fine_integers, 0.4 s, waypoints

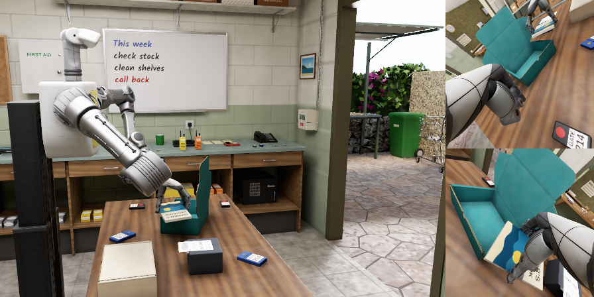R 411 -121 129, 1 1 -100, 98 17 1, 100, tips 9 -9 133, 25 107 135, 7 108 135, -11 108 132. L 358 251 138, 6 -6 -100, -70 70 -8, 0, tips 22 -48 87, 19 -51 134, 6 -47 80, -11 -43 72. Base. Camera 281 -1539 619, 23 96 -17, 97 -23 0
41066,-12105,12934,20178,24054,273,9952,896,-850,13348,2507,10681,13546,662,10763,13522,-1113,10792,13190,35841,25068,13788,-11887,28691,-1194,0,2250,-4762,8660,1871,-5077,13421,619,-4664,8027,-1082,-4311,7174,0,0,0

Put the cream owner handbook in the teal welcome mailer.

48286,2341,11682,25445,18172,186,8507,1096,2650,13648,2385,8765,13746,655,9643,13519,-1062,10447,13227,35819,25164,13750,-11886,28695,-1206,0,2265,-4741,8710,1834,-5255,13502,617,-4659,8026,-1119,-4258,7237,16,11,4
